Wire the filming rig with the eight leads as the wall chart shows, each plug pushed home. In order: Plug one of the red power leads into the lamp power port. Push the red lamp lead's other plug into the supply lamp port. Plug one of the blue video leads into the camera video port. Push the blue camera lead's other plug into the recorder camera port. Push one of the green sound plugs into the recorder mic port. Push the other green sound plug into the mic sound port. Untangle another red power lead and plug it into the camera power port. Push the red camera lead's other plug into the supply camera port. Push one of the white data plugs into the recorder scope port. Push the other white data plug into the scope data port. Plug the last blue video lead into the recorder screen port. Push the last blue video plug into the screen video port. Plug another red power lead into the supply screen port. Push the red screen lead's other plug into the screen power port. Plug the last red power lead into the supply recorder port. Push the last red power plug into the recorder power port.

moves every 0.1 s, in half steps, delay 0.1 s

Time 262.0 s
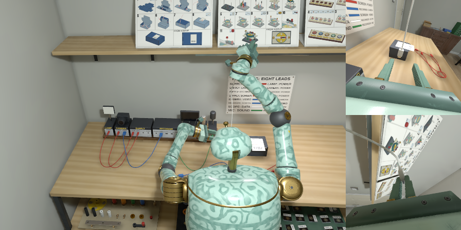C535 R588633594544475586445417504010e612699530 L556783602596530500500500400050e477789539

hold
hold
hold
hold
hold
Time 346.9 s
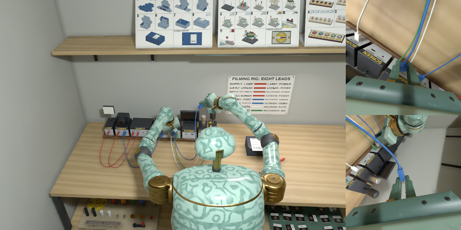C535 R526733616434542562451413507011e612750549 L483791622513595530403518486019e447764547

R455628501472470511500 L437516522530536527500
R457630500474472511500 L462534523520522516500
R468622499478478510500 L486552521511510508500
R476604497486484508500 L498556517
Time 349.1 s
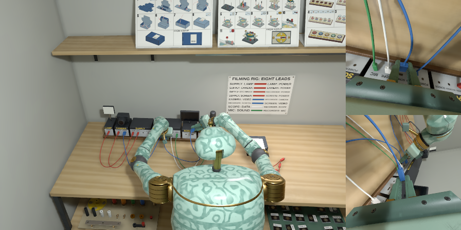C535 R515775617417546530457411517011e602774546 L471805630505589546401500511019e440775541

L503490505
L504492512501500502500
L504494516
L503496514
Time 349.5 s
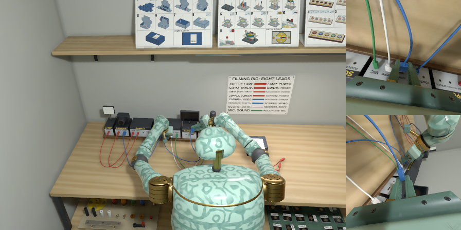C535 R515775617417546530457411517011e602774546 L472804632505589546401500511019e442774542

L501496511
L501498506
L501498502
R500498500
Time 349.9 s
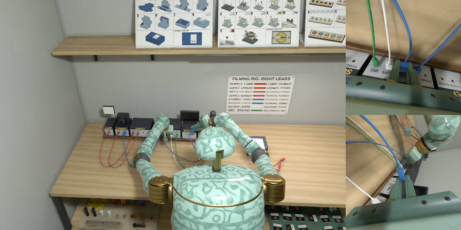C535 R515775617417546530457411517011e602774546 L472804634504589546401499511019e444773543

L501498502500500500500
hold
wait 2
L502498508
L502498512
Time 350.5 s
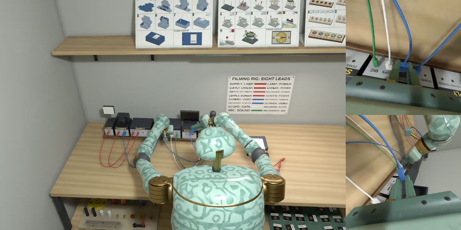C535 R515774617417546530457411517011e602774546 L472804634504589545401499511019e444773544

L501498515
hold
hold
L500498513
L501498511
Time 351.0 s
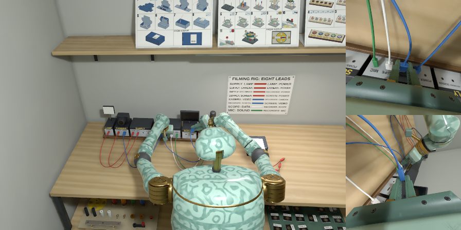C535 R514774617417546530457411516011e602774546 L472804634504590544401499512019e445772544

hold
hold
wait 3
L503498510
L502500508
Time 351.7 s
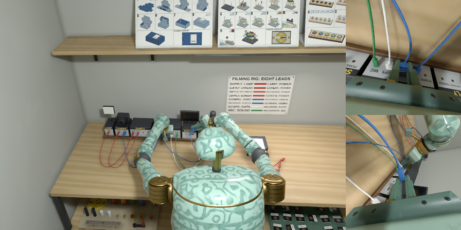C535 R515774617417546531457411516011e602774546 L472804634504590544401499511019e445772544

L501498506
hold
L500498504
L500496504
L502494504
L505496504
hold
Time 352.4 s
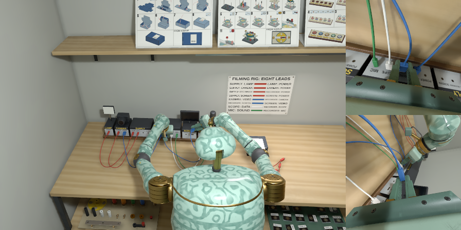C535 R515775617417546530457411517011e602774546 L472804634504589545401499511019e444772544

L502496504
L504498503
L504500503
L502500504
hold
L499500503
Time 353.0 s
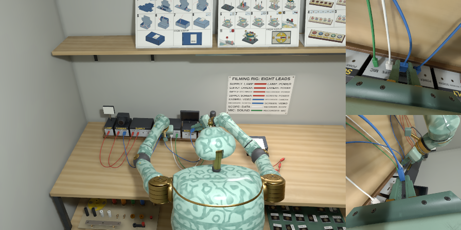C535 R515774617417546530457411517011e602774546 L472804634504589545401499511019e444773544

hold
L497500504
hold
L495498503
L496496505
L497496504
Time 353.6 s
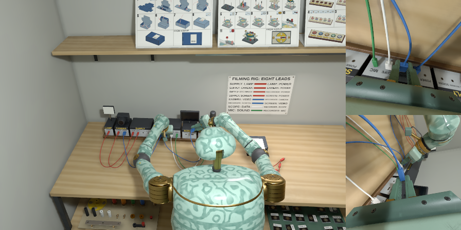C535 R515775617417546530457411517011e602774546 L471804634505589545401500511019e444773544

L501494502
L502492504
L504492503
L505494502
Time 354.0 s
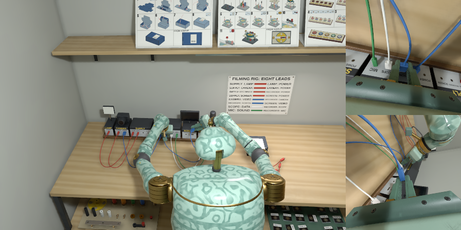C535 R514775617417546530457411517011e602774547 L471803634504589545401499511019e444772544

L508496502
L510498502
L510500502
L508504502
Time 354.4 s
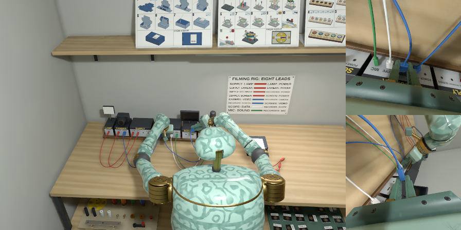C535 R514774617417546530457411517011e602774547 L472803634504589545401499511019e445772544

L504506503
L504506503
L499506503
L499508503
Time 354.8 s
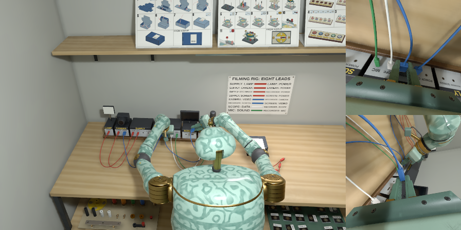C535 R515774617417546530457411517011e602774546 L473804633504589546401499511019e445773544

L497510504
L496510505
L493506504
L493504504
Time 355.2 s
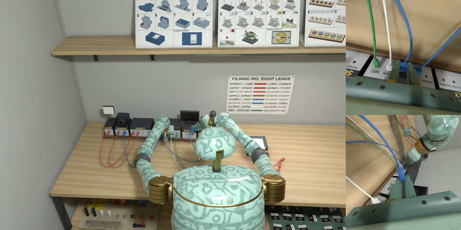C535 R515774617417546531457411517011e602774546 L473805633505589546401500511019e445773544

L495500503
L496502502
L501502502
hold
L501502502
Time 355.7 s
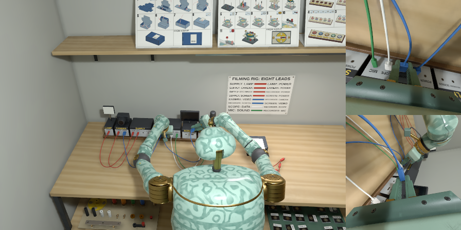C535 R515774617417546530457411517011e602774546 L472805634505589546401499511019e444773543

L502500504499500498500
L500500504
L500500504
L500500504
L501500506
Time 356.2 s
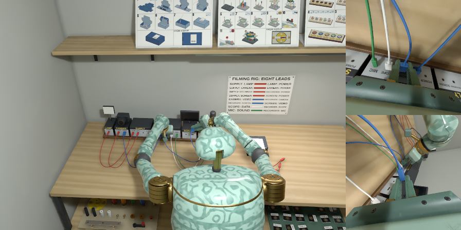C535 R515774617417546530457411517011e602774546 L472805634505589545401500511019e445773544

hold
L500500509
L500500509500500500500
hold
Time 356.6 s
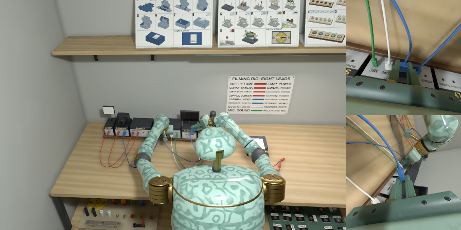C535 R514774617417546530457411516011e602774546 L472804634505589545401500511019e445772544

L501500511500500500500
L501500511500500500500
L500500509500500500500
L501500506
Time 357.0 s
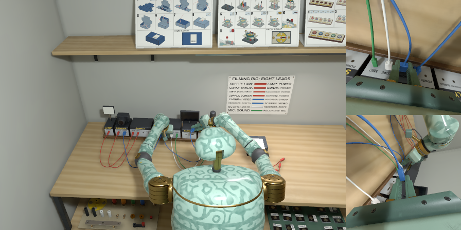C535 R515774617417546531457411516011e602774546 L472804634505590543401500511019e446772545

hold
L500500504
hold
L502500504
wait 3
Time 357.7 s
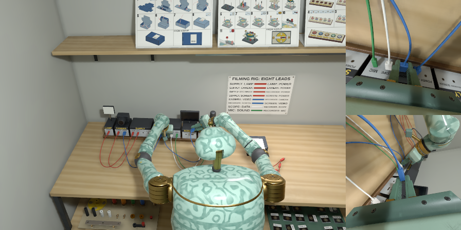C535 R515774617417546530457411517011e602774546 L472804634505590543401500511019e446772545

hold
L501500502
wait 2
L502500504
L501502502
L499500503
hold
L501498502
hold
L502498504
L504498503
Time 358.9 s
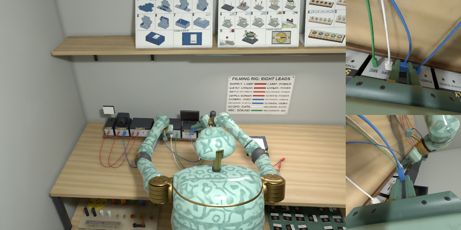C535 R515775617417546530457411517011e602774546 L472804634505590543401500511019e446772544

L504500503
hold
L504502503
hold
L501504502
hold
L499504503
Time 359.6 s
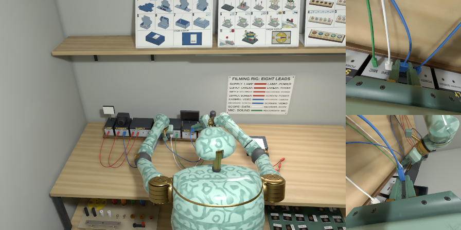C535 R515774617417546530457411517011e602774546 L472804634505590544401500511019e446772544

hold
L497502504
hold
R500500500
L495500503
L497498504
hold
L497496504
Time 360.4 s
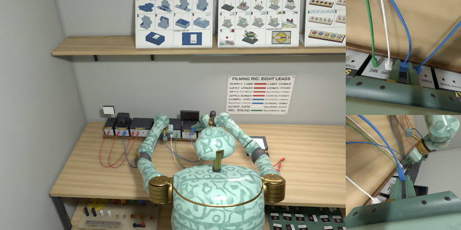C535 R515775617417546530457411517011e602774546 L472804634505590543401500512019e446772544

L499494503
hold
L501494502
L504494503
hold
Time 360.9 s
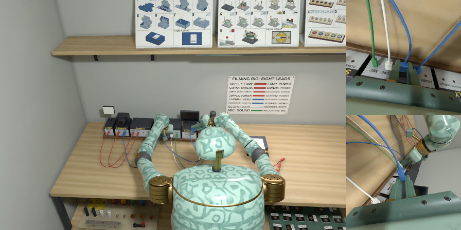C535 R515775617417546530457411517011e602774546 L472804634505590543401500512019e446772545

L505494502
L505496502
L508496502
L508498502
L508500502
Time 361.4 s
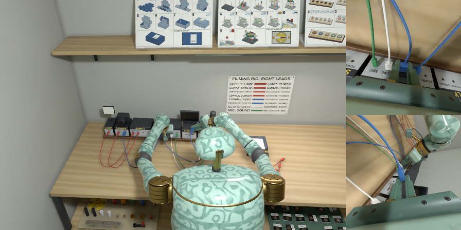C535 R514774617417546530457411517011e602774547 L472804634504590543401499511019e446772545

L507502501
L508502502
L508504502
L505506502
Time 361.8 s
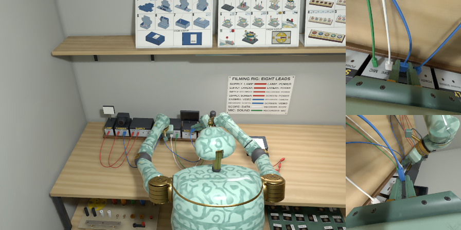C535 R514774617417546530457411517011e602774546 L472804634504590544401499510019e446772544

L504508503
hold
L502508504
L499510503
hold
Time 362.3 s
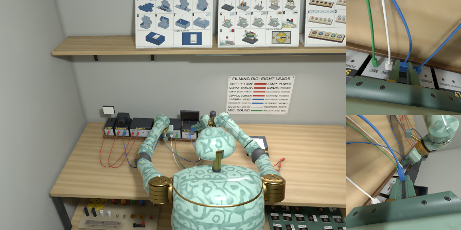C535 R515774617417546531457411517011e602774546 L472804634504590544401500511019e446772544

L497510504
L495508503
L493508504
L491508505
